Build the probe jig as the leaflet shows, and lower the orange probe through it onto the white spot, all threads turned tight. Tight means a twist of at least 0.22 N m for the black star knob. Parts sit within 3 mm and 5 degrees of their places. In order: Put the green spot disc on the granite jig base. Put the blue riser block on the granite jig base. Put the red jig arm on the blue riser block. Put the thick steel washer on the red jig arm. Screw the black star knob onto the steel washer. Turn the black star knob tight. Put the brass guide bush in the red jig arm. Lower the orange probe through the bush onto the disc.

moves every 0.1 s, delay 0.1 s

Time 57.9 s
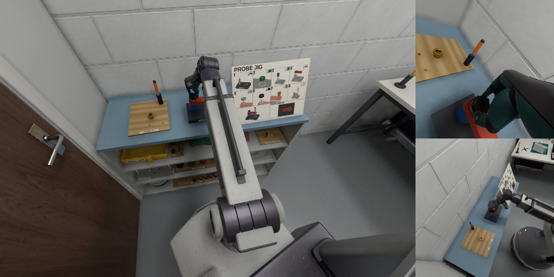C554 R480637419501600501436500577013t515523621i515570623m507533570r492529564l483531557e505593377

hold
hold
R500502501500510500500
R500502501500522500500
R500502501499533500500
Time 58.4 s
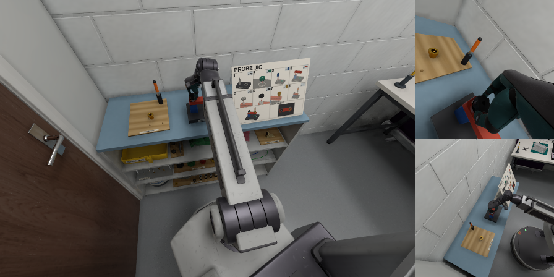C554 R480637419501600501444500583012t514524621i515570623m507533570r492529564l483531557e504594376

R500502501499541500500
R500502501500545499500
R500502501500546499500
R500502501500546499500
R500502501500545499500t502510498i501488498
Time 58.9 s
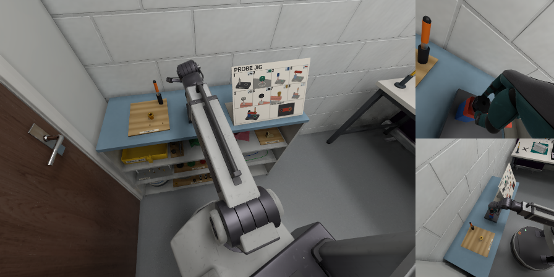C554 R481637420500600499518501598012t514524621i515570623m507533570r492529564l483531557e489594370

R500502501500537499500t501503500i501496500
R500501501500528499500t500499500i500501500r500499500
R500501501499516499500r500499500
R500502501i500501500r500501500
R500501501500497500500t501499500r500501500
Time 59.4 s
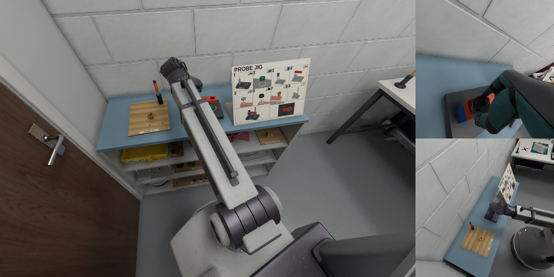C554 R481637420500600499564500577015t514522621i516572623m507533570r492528565l483531557e476593374

R500501500500491500500t501497500i500503500
R501501500500486500500t501493500i500507500m500500504r500500503l500500503
R501500501500484501500t500491500i499509499m500501505r499501505l500500505
R501500501500485501500t500494501m500502511r499501506l500501509
R500500500500488501500m500501506l499501506
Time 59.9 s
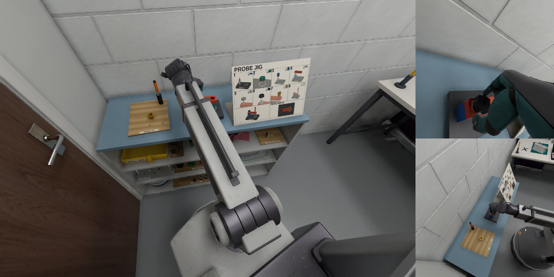C554 R481638420500600499546501589027t515514621i515580623m507533574r492529569l483531560e480594372

Ri500502500m500500507r500501503l500501503
R500500501m500501506r500501503l500501502
R500500501500500500500l500501502
Rr499501503l500501502
R501500499m499501502r499500503l500501505
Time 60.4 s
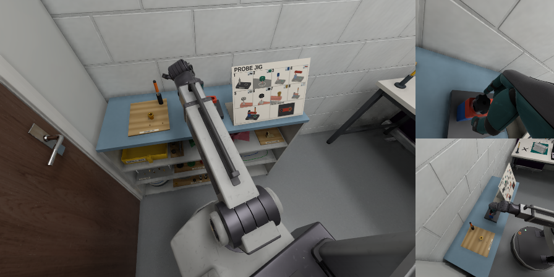C554 R481638419500600499539501592031t515513622i515583623m507535585r492531575l482532566e483594371

R506500490m499501502r500500503
R509499481l500500502
R505499477m500501501l500500501
R498499479l500500501
R491500483i500497500
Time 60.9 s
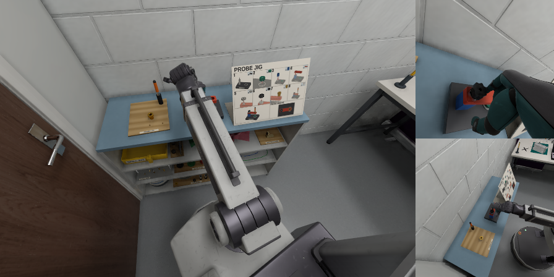C554 R483637410500600500539500592033t515513622i514586623m506536587r492531578l482532570e485594362

R486500487
R482500493i502494501
R479501499500499500500i503495501
R479501508
R484501514i502503500
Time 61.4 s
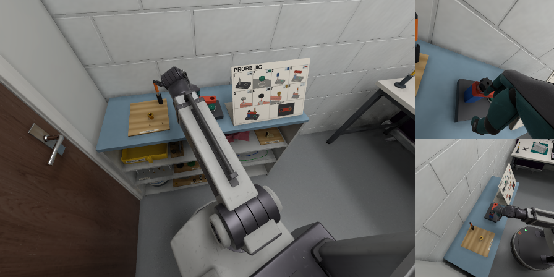C554 R474639408500600500540500591029t515513622i515579623m506536587r492531578l482532570e478595360

R493500518i500504500
R500500519i500506500
R507500518i499509499
R512500515i498511499
R518500509i498513499
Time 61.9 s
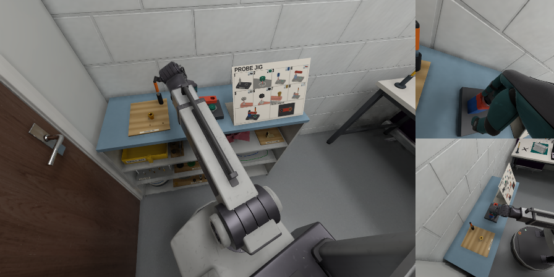C554 R474637415500600499539501592028t515513622i518576624m506536587r492531578l482532570e477593366

R521500503i497511499
R519500495i497504499
R514500489i497500499
R508500485i499497500
R502500483i499495500
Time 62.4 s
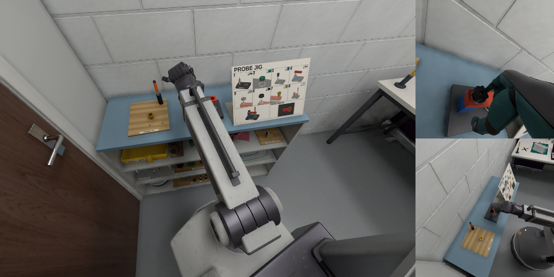C554 R482637412500600500539500592035t515513622i514589622m506536587r492531578l482532570e484594363

R494501484i500493501
R488501487i501492501
R483501493i502490502
R479501499i503490501
R478502508i503494501
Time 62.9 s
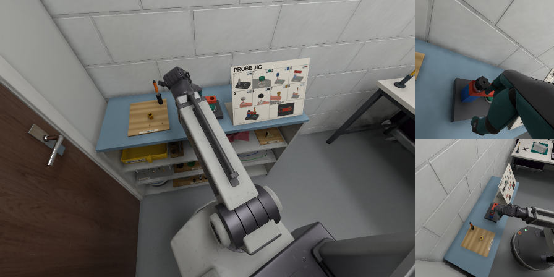C554 R475638408500600500541500591029t515513622i514578623m506536587r492531578l482532570e478595360

R484502515i502500500
R493500518i500504500
R500499518
R507500517i499509500
R513500515i498511499
